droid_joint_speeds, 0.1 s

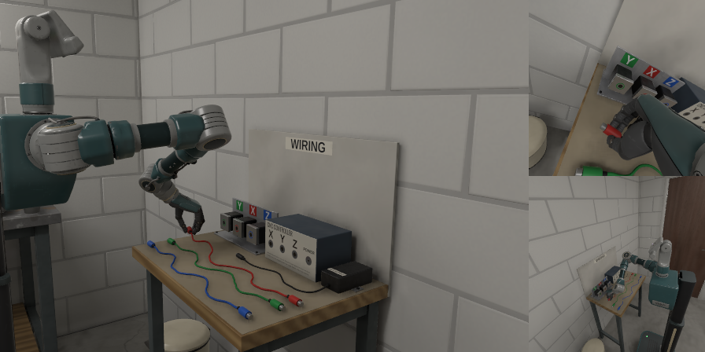R joints 99 15 -123 115 -135 79 -43, 497 32 49, 11 11 -99, 93 -36 7, 11, tips 16 33 124, 21 60 126, 4 59 126, -13 55 122, -28 55 110. Torso joints 719. Base. Camera -240 -1167 459, 66 74 -16, 75 -66 1

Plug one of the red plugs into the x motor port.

[-0.04, -0.05, 0.22, -0.10, 0.51, 0.61, 0.61, 1.00, 0.000, 0.000, 0.000, 0.000, 0.000, 0.000, 0.000, 0.000, 0.000, 0.000, 0.000, 0.000, 0.000, 0.000, 0.000, 0.000, 0.000, 0.000, 0.00]
